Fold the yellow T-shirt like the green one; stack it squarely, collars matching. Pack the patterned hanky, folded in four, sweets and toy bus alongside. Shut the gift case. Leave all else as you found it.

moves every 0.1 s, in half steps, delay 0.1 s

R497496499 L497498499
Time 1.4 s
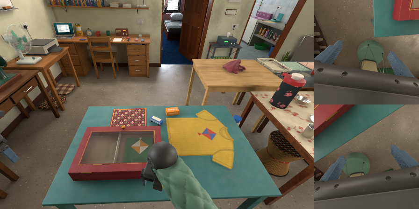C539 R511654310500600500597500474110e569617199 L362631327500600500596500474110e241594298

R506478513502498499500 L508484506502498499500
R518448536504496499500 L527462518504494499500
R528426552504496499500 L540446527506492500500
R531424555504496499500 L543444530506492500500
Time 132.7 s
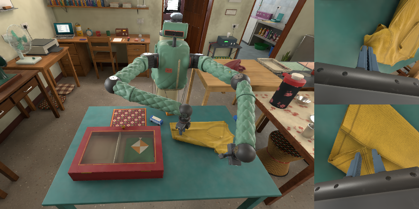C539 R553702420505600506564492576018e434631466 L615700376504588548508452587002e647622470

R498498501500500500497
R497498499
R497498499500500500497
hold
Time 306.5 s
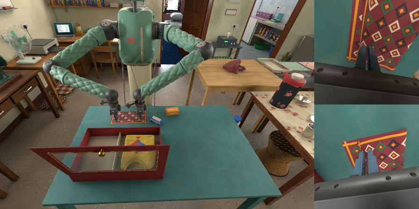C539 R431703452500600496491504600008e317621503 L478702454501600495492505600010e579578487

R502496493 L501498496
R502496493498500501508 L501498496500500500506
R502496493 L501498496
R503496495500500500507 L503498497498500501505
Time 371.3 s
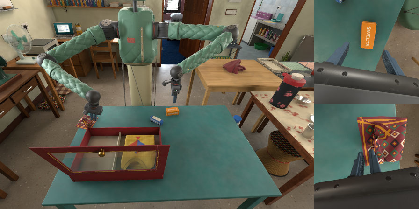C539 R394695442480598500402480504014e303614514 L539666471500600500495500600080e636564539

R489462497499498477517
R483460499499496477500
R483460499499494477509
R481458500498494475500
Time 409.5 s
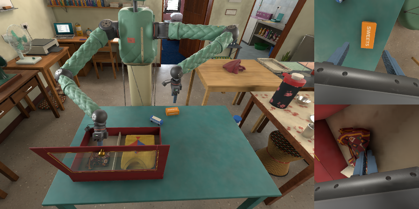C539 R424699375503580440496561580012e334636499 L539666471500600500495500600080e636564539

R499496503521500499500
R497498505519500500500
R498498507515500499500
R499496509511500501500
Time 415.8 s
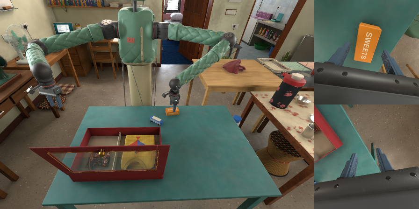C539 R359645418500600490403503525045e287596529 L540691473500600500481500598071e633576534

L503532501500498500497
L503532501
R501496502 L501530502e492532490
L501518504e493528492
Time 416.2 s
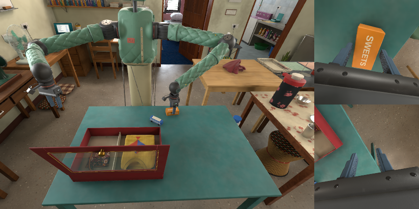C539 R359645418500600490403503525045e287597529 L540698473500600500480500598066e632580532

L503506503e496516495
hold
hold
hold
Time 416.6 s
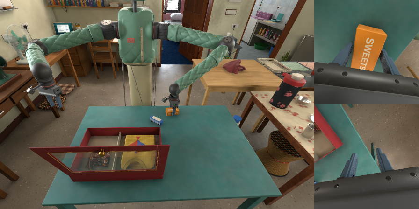C539 R359645418500600490403503525045e287597529 L540700473500600500480500598066e632581532

hold
L500498500
hold
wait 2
L501498502500500500497
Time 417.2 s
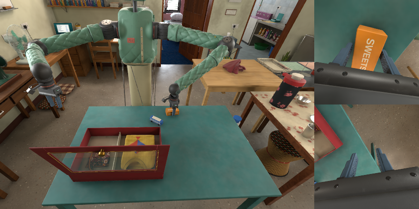C539 R359645418500600490403503525045e287597529 L540700473500600500480500598066e632582532

hold
L501498502500500500497
hold
L501498502500500500497
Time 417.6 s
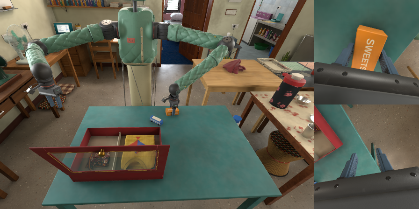C539 R359645418500600490403503525045e287597529 L540700473500600500480500598060e632582532

hold
L501498502498500501497
hold
L501498504500500500497
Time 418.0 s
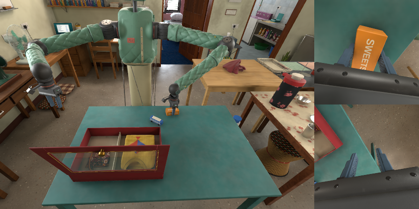C539 R359645418500600490403503525045e287597529 L539700473500600499480501598054e632582532

hold
L503496501500500500497
hold
hold
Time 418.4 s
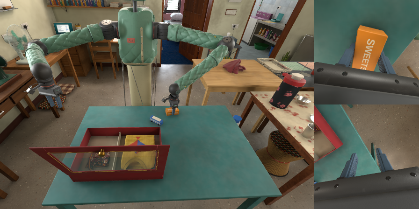C539 R359645418500600490403503525045e287597529 L540700473500600500480500598052e632582532

L501498502
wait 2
L498478501
L496458499
L493448498
L491450499
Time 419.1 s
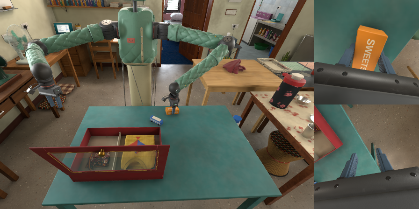C539 R359645418500600490403503525045e287597529 L539695473500600500480500598052e633579533

L482448489500494500500e485478480
L470446480500486500500
L463446476500482500500
L463446476500482500500
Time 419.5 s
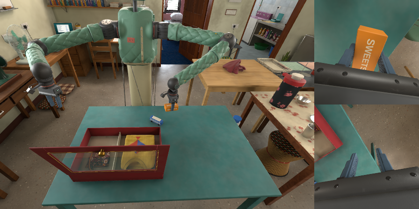C539 R359645418500600490403503525045e287596529 L535686470500600500476500597052e632575531

L465444476500482500500
L463448476500482500500e469478462
L452462469500480500500
L441476460500478500500
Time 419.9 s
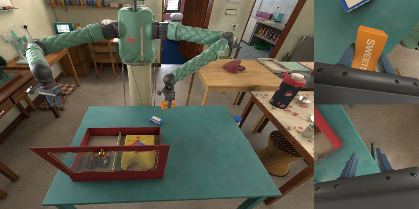C539 R359645418500600490403503525045e287597529 L526674464500600500461500592052e625570523

L435486456500476500500
L435488456500476500500e436502434
L436488458500476500500e433500436
L436486458498476501500e437502443
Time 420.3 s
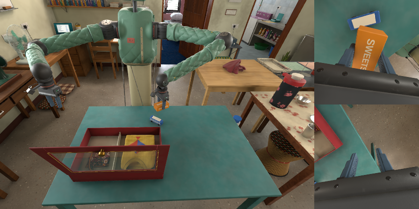C539 R359646418500600490403503525045e287596529 L513672454501600500446500584052e614570511

Re508502487 L435486456498476501500e435506443
L437486455501476502500e434508446
L437486455501476502500e433506448
L438488457498476501500e429506450
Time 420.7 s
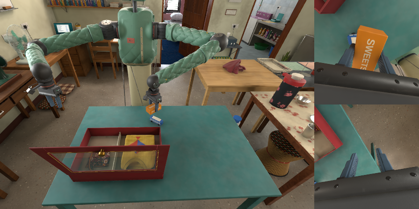C539 R359645418500600490403503525045e287596529 L500670445500600500434500575052e604569503

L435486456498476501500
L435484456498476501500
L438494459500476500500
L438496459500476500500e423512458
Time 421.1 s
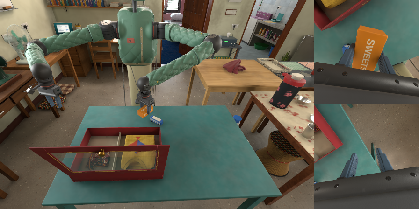C539 R359645418500600490403503525045e287596529 L487668436500600500422500562052e592570494

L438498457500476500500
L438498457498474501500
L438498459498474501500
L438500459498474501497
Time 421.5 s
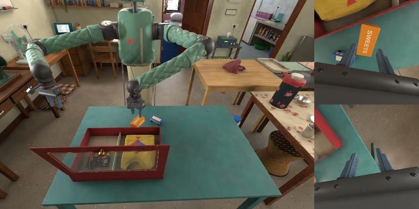C539 R359645418500600490403503525045e287597529 L472668425500600500410500545049e574572485

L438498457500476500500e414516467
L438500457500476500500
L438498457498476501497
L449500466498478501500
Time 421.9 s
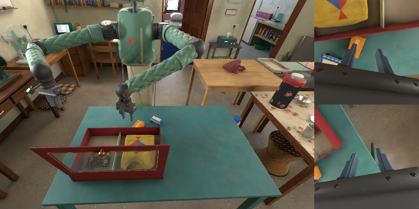C539 R359645418500600490403503525045e287596529 L459669415501600501404500528044e559574479

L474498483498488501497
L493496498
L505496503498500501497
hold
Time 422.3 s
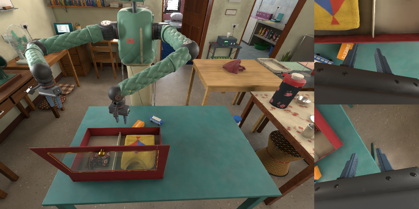C539 R359646418500600490403503525045e287596529 L453669412501600500402501520041e556575478

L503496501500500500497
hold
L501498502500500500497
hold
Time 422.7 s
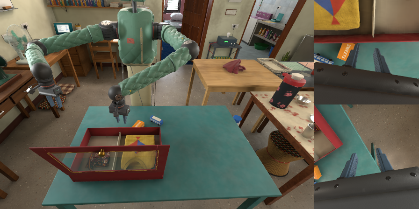C539 R359645418500600490403503525045e287596529 L453669412501600500402501520032e555575478

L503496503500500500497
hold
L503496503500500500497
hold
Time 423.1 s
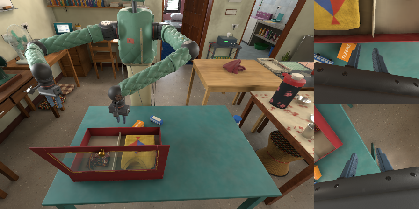C539 R359645418500600490403503525045e287596529 L454669412501600500402501520026e555575478

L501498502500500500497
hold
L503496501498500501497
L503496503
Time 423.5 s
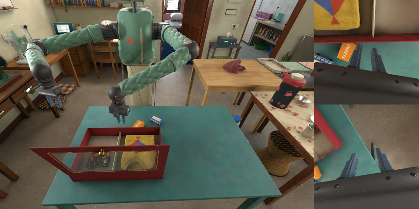C539 R359645418500600490403503525045e287596529 L453669412501600500402501520020e555575478

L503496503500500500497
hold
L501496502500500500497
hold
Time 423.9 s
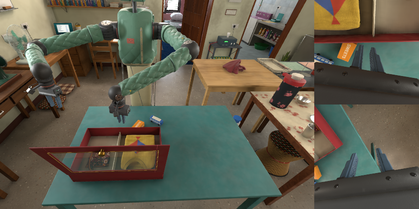C539 R359645418500600490403503525045e287596529 L454669412501600500402501520014e556575478

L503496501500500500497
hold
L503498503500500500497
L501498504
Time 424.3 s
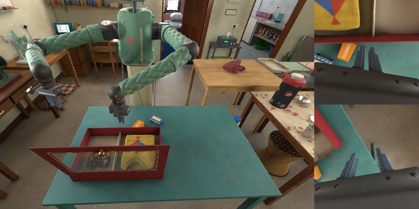C539 R359645418500600490403503525045e287596529 L454669412501600500402501520006e556575478

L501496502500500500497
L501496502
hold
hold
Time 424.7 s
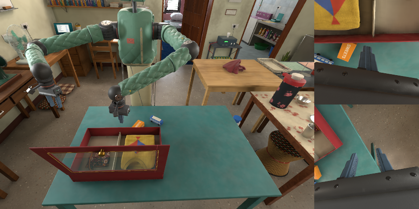C539 R359645418500600490403503525045e287596529 L453669412501600500402501520000e555575478

hold
L524502522499508503520
L545506540499516503540
L558510548501520502500e551510515
L555508547500520500540e540506512
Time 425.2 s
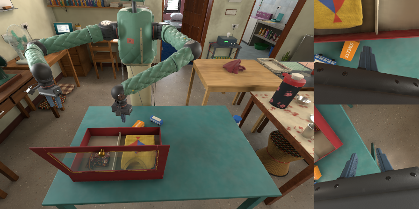C539 R359646418501600490403503525045e287596529 L458670415500600500403500526000e562575480

L555510547500520500539e543504515
L551514546500520500524
L538526534501514502500
L525540519500508500504
